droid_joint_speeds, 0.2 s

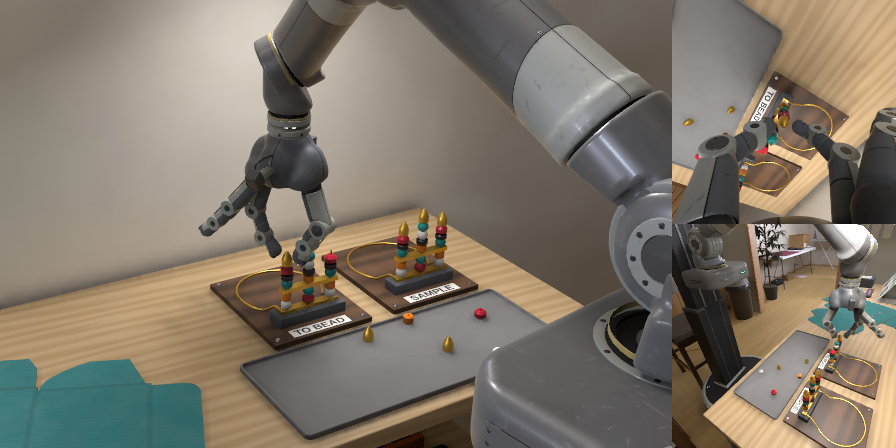R joints -6 56 -22 75 6 62 -57, 722 -86 137, 1 0 -100, 94 34 1, 22, tips 0 -24 176, 30 121 161, 0 21 178, -30 125 157. Torso joints 845. Camera -307 724 782, 68 -60 -42, -65 -76 3

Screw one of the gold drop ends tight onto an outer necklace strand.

[0.13, 0.04, 0.24, -0.04, -0.24, -0.08, -0.81, 0.86, 0.000, 0.000, 0.000, 0.000, -0.007, 0.006, 0.000, 0.000, 0.000, 0.000, 0.000, 0.000, 0.000]
